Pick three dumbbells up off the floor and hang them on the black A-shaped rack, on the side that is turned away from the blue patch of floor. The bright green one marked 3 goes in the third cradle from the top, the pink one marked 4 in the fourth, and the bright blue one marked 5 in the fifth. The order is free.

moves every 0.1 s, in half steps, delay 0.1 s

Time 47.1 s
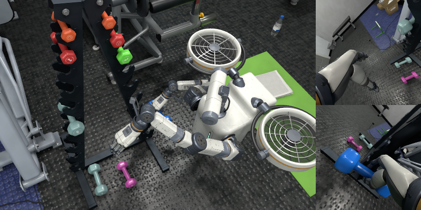C556 R509889504489599491424486437015t516530624i523561626m505560626r490543555l478542551e596848523 L471785392499600500588501548096t515512623i521394624m504394625r487393622l472396602e547774388

R471390529476498526500e471548488
R470388527477500527500e469530504
R469386523477500527500e462528508
R472390516476500526500
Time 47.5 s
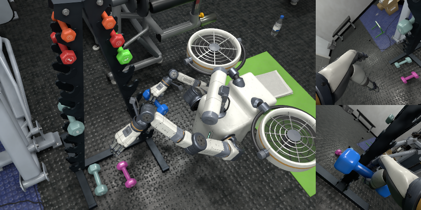C556 R502868510471593476430462440015t516529624i523560626m505559626r490543555l478542551e589857521 L471785392499600500588501548096t515512623i521394624m504394625r487393622l472396602e547774388

R474388515476502526500
R476386511479502526500
R477386506479500523500
R478384500481500522500
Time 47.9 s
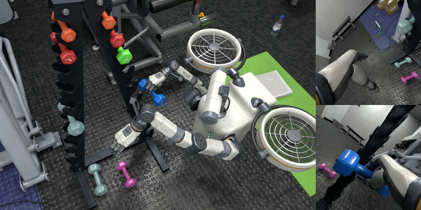C556 R496847512455580462439441448015t514527624i522558625m505558625r490543555l478542551e580858526 L471785392499600500588501548096t515512623i521394624m504394625r487393622l472396602e547774388

R482384498483500521500
R484386491483500518500
R485386488485500517500
R487386484487500516500e467470537
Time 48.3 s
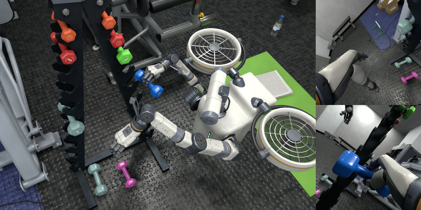C556 R491824510444568452448426456015t514526624i522556624m505557625r490543555l478542551e571856532 L471785392499600500588501548096t515512623i521394624m504394625r487393622l472396602e547774388

R489386483487500513500e468464538
R489386481489500512500e463458539
R492384477491500511500
R491384472491500508500
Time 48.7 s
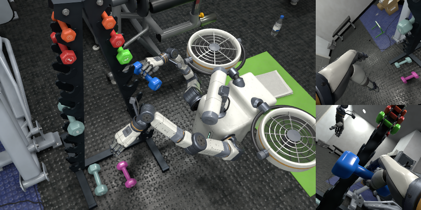C556 R488802505438558446456418462015t513525624i522555624m505556624r490543555l478542551e562847540 L471785392499600500588501548096t515512623i521394624m504394625r487393622l472396602e547775388

R494386470491498508500
R496398472493500507500e441454523
R498408475494500506500e438450515
R500424478e445454511
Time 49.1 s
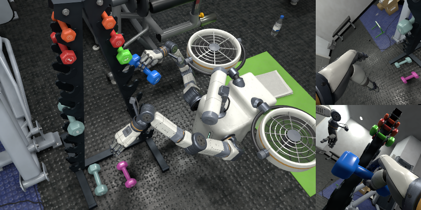C556 R486781498436552443461415466015t513524624i522554624m505555624r490543555l478542551e550835545 L471785392499600500588501548096t515512623i521394624m504394625r487393622l472396602e547774388

R502440484498500504500e449466503
R502462492
R503474498
R503484501
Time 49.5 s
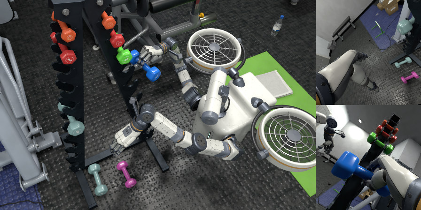C556 R486772495436550442463413466015t513524624i522554624m505555624r490543555l478542551e543831545 L471785392499600500588501548096t515512623i521394624m504394625r487393622l472396602e547774388

hold
hold
hold
hold
R503488501e475498495
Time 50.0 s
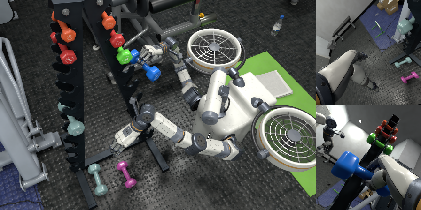C556 R486772495436550442463413467015t513524624i522554624m505555624r490543555l478542551e543831545 L471785392499600500588501548096t515512623i521394624m504394625r487393622l472396602e547774388

Re463502491
Re463500491
Re466498492
Re472504490
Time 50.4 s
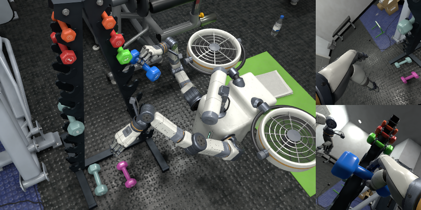C556 R486771495435550442463413467015t513524624i522554624m505555624r490543555l478542551e537833543 L471785392499600500588501548096t515512623i521394624m504394625r487393622l472396602e547775388

Re472504490
R503490501e465504487
Re456506481
Re464502486
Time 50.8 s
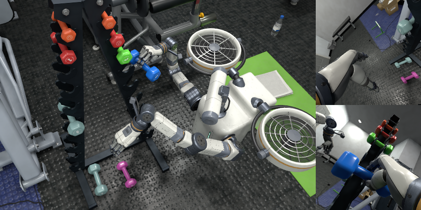C556 R486772494435549442463413467016t513523624i522554623m505555624r490543555l478542551e532834541 L471785392499600500588501548096t515512623i521394624m504394625r487393622l472396602e547774388

R504488502501500497500e462500487
R504488502e452500482
Re466498484
R503488498500504500500e477490491
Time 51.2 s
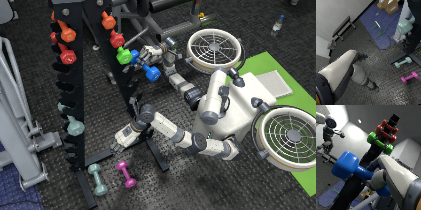C556 R486772495435550442463413467016t513523624i522553623m505554624r490543555l478542551e526835538 L471785392499600500588501548096t515512623i521394624m504394625r487393622l472396602e547775388

R498492487497514499500e479494490
R491496479494522499500e489498495
R483496478494524499500e502494503
R477494477494524499500e504488507
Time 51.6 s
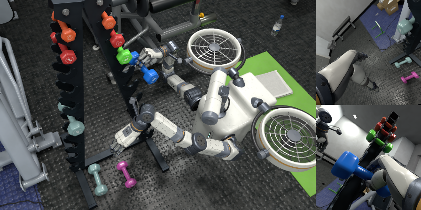C556 R483773491429548448459413474016t513523624i522553623m505554623r490543555l478542551e524836536 L471785392499600500588501548096t515512623i521394624m504394625r487393622l472396602e547775388

R476492475494524499500
R473492477496520501500
R468490481497512502500
R463492481498504504500
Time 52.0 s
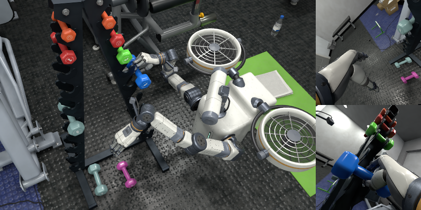C556 R475774486422547459456412484016t514523624i522553623m505554623r490543555l478542551e525835537 L471785392499600500588501548096t515512623i521394624m504394625r487393622l472396602e547774388

R466494482
R470496484500500500500
R477500487502500499500
R483504489502500496500
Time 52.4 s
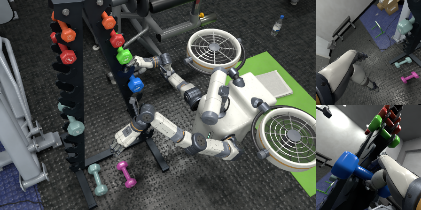C556 R468776482422547459456412484016t514523624i522553623m505554623r490543555l478542551e525835537 L471785392499600500588501548096t515512623i521394624m504394625r487393622l472396602e547774388

R487510492503500491500
R491510494505500489500
R498510497507500488500
R502508499505498489500
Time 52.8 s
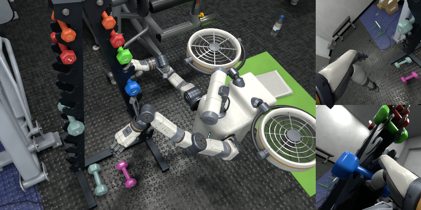C556 R465782480425554461449416481016t514523624i522553623m505554623r490543555l478542551e525834537 L471785392499600500588501548096t515512623i521394624m504394625r487393622l472396602e547774388

R503502498503498493500
R502500499502500496500
hold
hold
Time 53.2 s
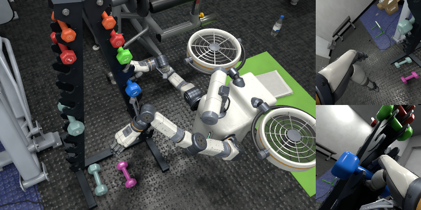C556 R465783480427556461448417479015t513524624i522553623m505554623r490543555l478542551e525834537 L471785392499600500588501548096t515512623i521394624m504394625r487393622l472396602e547774388

R499504498t503524494i499494498m500494497
R499506498t500504500i500499500m500499500
R499506498t500498500i500502500m500502500
R499506498t500496500i500504500m500504500
R499506498501500497500t501494499i500512500m500513500r500499501l500499501
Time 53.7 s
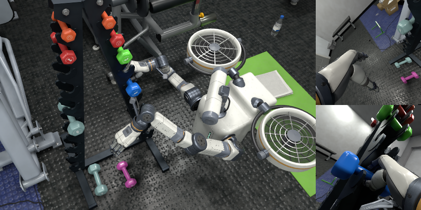C556 R465784480426556461448417479018t513521625i522554623m505555624r490543555l478542551e525835537 L471785392499600500588501548096t515512623i521394624m504394625r487393622l472396602e547774388

R500502500t502483499i500519502m500523501r500499502l500500503
R508494504t502485500i501525502m500526502r500498506l500499504
R517484508499498498500t501491500i502521501m501519501r500499504l501498506
R534474516500492500500t500499500r500498507
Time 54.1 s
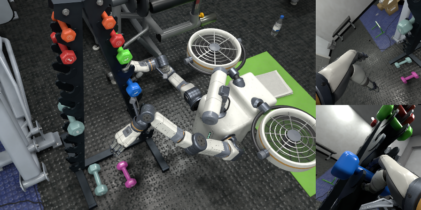C556 R467783481427556461447417479057t515507624i522576625m505580625r490542559l478541554e525834537 L471785392499600500588501548096t515512623i521394624m504394625r487393622l472396602e547775388

R547468524501488502500i501506500r500499505l500499502
R554468531503478501500t500501500r500499504l500500502
R559474535504466502500r500500502
R559490535504460502500
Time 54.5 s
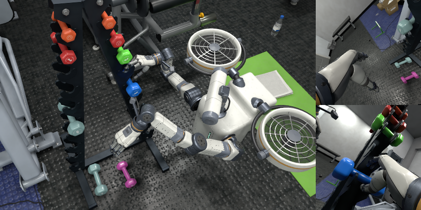C556 R475777486431556455450418474064t514507624i524586625m506586625r490540565l478540558e524833537 L471785392499600500588501548096t515512623i521394624m504394625r487393622l472396602e547775388

R555512533504458502500
R554548534504460502500l501499501e505550482
R553580532503466501500e513572472
R547602524502474499500
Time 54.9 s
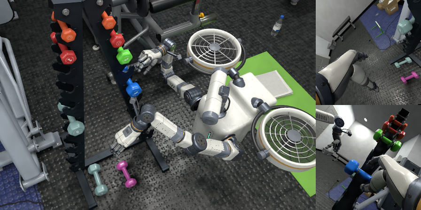C556 R490782494447557437464418457064t515507624i524586625m506586625r490540566l479539559e524844533 L471785392499600500588501548096t515512623i521394624m504394625r487393622l472396602e547775388

R539612512503482498500
R532612498506486494500e542582455
R530612487507488493500e573578461
R528614481508490494500e598572463
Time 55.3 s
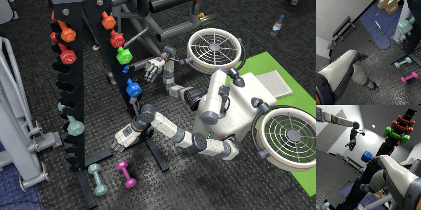C556 R499807495457559432468419450064t515507624i524586625m506586625r490540566l479539560e534863522 L471785392499600500588501548096t515512623i521394624m504394625r487393622l472396602e547774388

R525612476507492496500e608562460
R522612471508492494500e609548454
R521612467508492494500e608534450
R519610463509494496500e613518453
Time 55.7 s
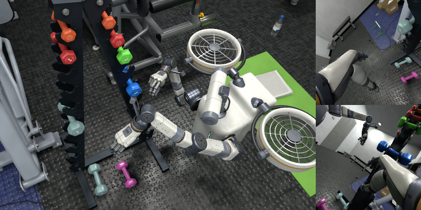C556 R504832489464564433469423444064t515507624i524586625m506586625r490540566l479539560e558874512 L471785392499600500588501548096t515512623i521394624m504394625r487393622l472396602e547774388

R517610460511496495500e611504457
R514608457513498494500e597494457
R511608455513500494500e575494450
R504608449514502493500e570486461
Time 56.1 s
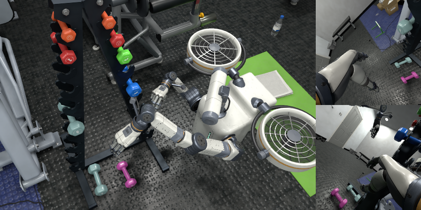C556 R508853481467570436468428438064t515507624i524586625m506586625r490540566l479539560e576874504 L471785392499600500588501548096t515512623i521394624m504394625r487393622l472396602e547774388

R498604443516504492500e569472485
R492602438518508491500e562464507
R486598435519512489500e544466519
R475592430522516486500e517478529
